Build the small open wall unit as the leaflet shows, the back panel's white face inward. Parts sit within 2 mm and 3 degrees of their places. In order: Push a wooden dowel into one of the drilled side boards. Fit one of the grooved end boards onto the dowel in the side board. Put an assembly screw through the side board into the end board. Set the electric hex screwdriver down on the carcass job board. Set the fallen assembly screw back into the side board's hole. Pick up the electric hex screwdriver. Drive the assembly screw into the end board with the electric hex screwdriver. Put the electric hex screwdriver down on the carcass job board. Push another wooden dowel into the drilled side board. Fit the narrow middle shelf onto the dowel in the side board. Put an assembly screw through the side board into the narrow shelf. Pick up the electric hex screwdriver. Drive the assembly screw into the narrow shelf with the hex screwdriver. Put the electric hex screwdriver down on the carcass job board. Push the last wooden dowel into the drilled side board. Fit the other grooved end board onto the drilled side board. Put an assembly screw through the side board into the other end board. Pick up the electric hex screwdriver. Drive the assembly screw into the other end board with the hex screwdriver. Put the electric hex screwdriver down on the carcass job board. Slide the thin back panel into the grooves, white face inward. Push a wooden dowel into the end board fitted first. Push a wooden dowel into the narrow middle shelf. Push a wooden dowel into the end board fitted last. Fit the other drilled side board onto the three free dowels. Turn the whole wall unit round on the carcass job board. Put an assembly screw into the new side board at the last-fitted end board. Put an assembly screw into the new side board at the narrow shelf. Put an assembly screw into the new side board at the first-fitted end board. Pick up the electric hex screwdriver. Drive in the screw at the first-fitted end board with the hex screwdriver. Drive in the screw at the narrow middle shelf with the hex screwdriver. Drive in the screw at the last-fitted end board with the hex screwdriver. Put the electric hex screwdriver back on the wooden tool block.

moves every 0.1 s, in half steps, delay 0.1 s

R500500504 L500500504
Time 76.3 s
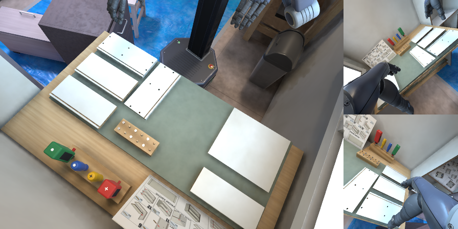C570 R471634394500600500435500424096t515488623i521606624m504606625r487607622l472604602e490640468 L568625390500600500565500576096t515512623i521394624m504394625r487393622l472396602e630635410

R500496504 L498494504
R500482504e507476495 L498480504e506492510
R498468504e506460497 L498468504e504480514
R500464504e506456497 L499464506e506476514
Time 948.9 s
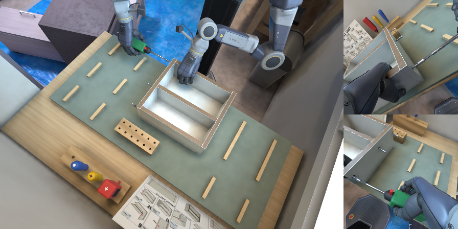C570 R475685397549585518457542420037t513519625i521570625m504570625r488570621l472569609e440618485 L523696368503600504553495585010t512468624i516444625m503443625r486443622l470445609e610665379

hold
hold
Rt503530491
Ll504505498
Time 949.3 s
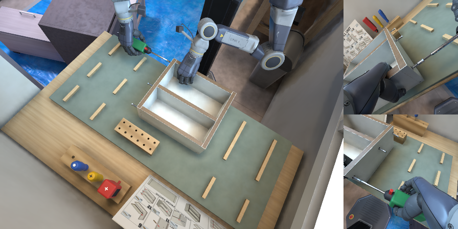C570 R475684397549585518457542420037t513519625i521571625m504570625r487570621l472570609e440618485 L523696368503600504553495585010t512468624i516444625m503443625r486443622l470445609e610665379

hold
hold
hold
hold
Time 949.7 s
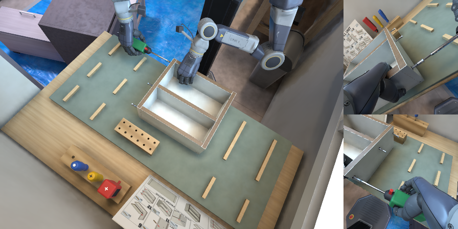C570 R475684397549585518457541420037t514519625i521571625m504571625r487570621l472570609e440618485 L523696368503600504553495585010t512468624i516444625m503443625r486443622l470445609e610665379

R504500497t504530491i500485496
R506500497
hold
hold
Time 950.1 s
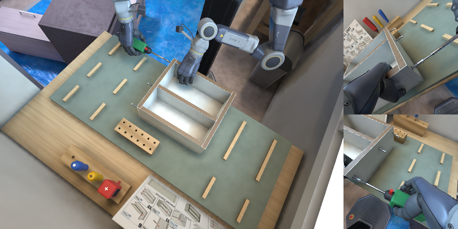C570 R476684397549585518457541420037t514519625i521571625m504570625r487570621l472569609e440618485 L523696368503600504553495585010t512468624i516444625m503443625r486443622l470445609e610665379

hold
hold
R506500497
R507500495
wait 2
R509500496
Rt505531491m500494499r501497499
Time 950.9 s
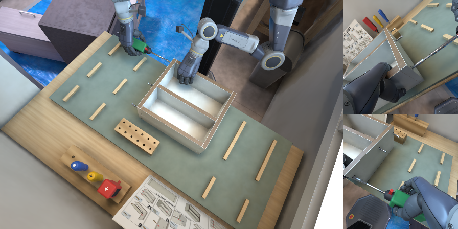C570 R476684397549585518457542420037t514519625i521570625m504570625r487570621l472569609e439618485 L524696368503600504553495585010t512468624i516444625m503443625r486443622l470445609e610665379

hold
hold
R509500496
hold
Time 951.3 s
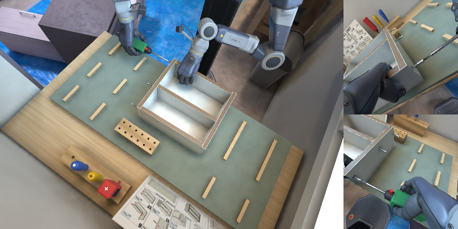C570 R476684397549585518457541420037t514519625i521571625m503571625r488570621l472569609e440618485 L524696368503600504553495585010t512468624i516444625m503443625r486443622l470445609e610665379

hold
R509498496
R509498496501500498500
R507500495
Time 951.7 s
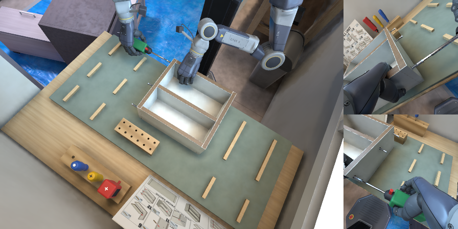C570 R476684397549586518457541420037t514519625i521571625m503571625r488570621l472569609e439619485 L524696368503600504553495585010t512468624i516444625m503443625r486443622l470445609e610665379

hold
R507500495t506531491l500498500
hold
R507500495
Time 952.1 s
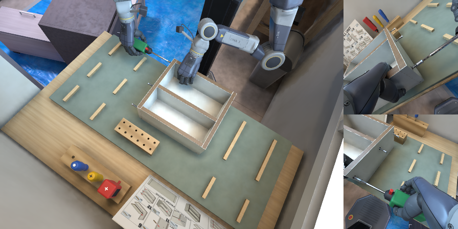C570 R476684396548586518456541420037t514519625i521571625m503571625r488570621l471569609e439619485 L524696367503600504553495585010t512468624i516444625m503443625r486443622l470445609e610665379

hold
R509500496r500497500l501497499 Lt502468486m501505498l503505498
hold
hold
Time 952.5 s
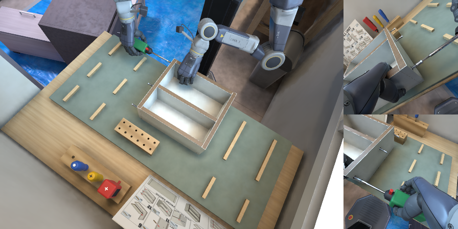C570 R477684396548586518457541420037t514519625i521570625m503570625r488570621l471569609e439619485 L524696367503600504553495585010t512468624i516444625m503443625r486443622l470445609e610665379

hold
hold
hold
hold
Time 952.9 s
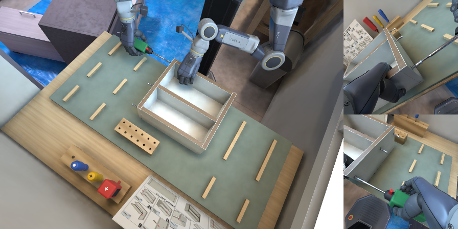C570 R477684396548586518457541420037t515519625i521570625m503570625r488570621l471569609e439619485 L524696367503600504553495585010t512468624i516444625m504443625r486443622l470445609e610665379

hold
hold
hold
Rt508543483i499479494m501491497r500495499
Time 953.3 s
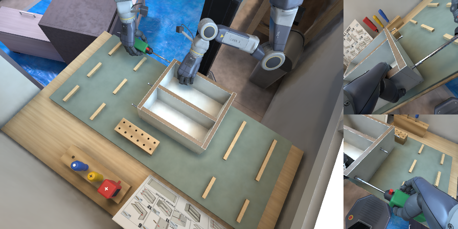C570 R477684396548586518457541420037t515519625i521570625m503570625r488570621l472568609e439619485 L524696367503600504553495585010t512468624i516444625m504443625r486443622l470445609e610665379

R505500496t509549478i499475492m501488497r500494499
Rt509552476i499472491m501486496
Rr501494498l501497500
Rt509552475
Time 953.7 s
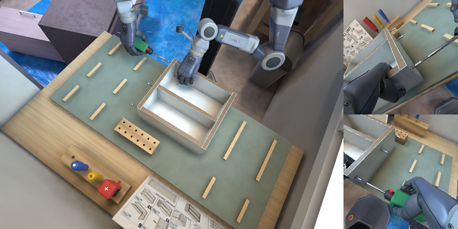C570 R477684396548586518457541419036t515519625i519570625m504570625r487569621l471568609e439619484 L524696367503600504553495585010t512468624i516444625m504443625r486443622l470445609e610665379

R504502497
hold
hold
R505500496 Lt503467486l504505498
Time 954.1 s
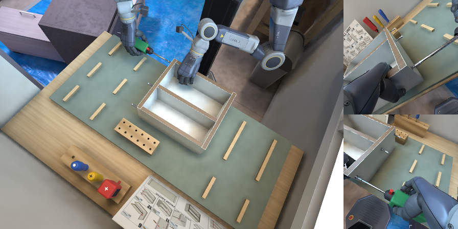C570 R478684396548586517457541419036t515519625i519570625m504569625r488569621l471568609e439619485 L524696367503600504553495585010t512468624i516444625m504443625r486443622l470445609e610665379

hold
hold
hold
hold
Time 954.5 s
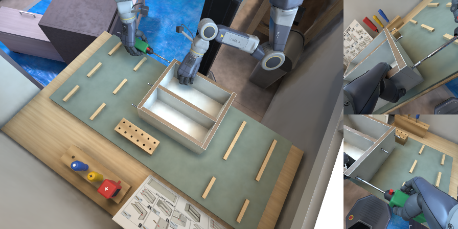C570 R478684396548586517457540419036t515519625i519570625m504569625r488569621l471567609e439619484 L524696367503600504553495585010t512468624i516444625m504442625r486443622l470444609e610665379

hold
hold
R505502496
hold
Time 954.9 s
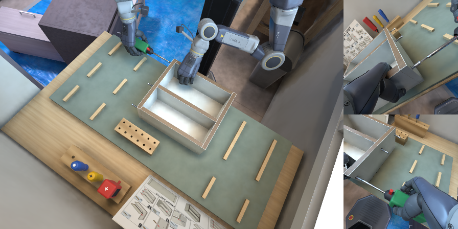C570 R478684396548586517457540419036t515519625i519570625m504569625r488569621l471567609e439619484 L524696367503600504553495585010t512468624i516444625m504442625r486443622l470444609e610665379

hold
hold
Rr500496499l500497500
hold
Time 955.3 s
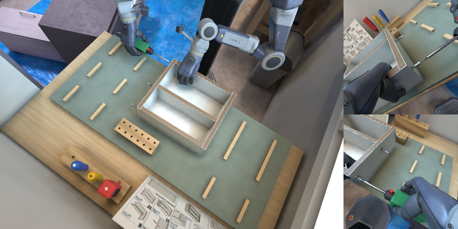C570 R478684396548586517457540419036t515519625i519570625m504569625r488569621l471567609e439619484 L524696367503600504553495585010t512468624i516444625m504442625r486443622l470444609e610665379

hold
R504500497
hold
R505500496
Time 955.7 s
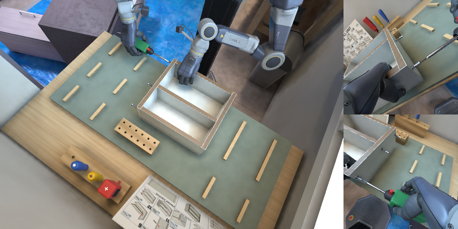C570 R478684396548586517457540419036t515519625i518570625m503569625r487569621l471567609e439619484 L524696367503600504553495585010t512468624i516444625m504442625r486443622l470444609e610665379

Rt508552475l501496499
hold
hold
hold
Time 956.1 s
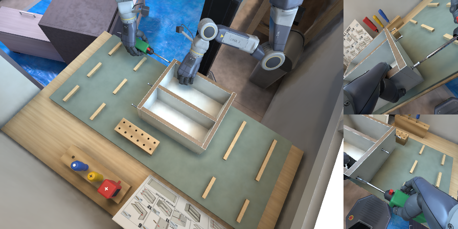C570 R478684396548586517457540419036t514519625i518570625m503569625r487569621l471567609e439619484 L524696367503600504553495585010t512468624i516444625m504442625r486443622l470444609e610665379

Lt504467486
R505502496
hold
hold
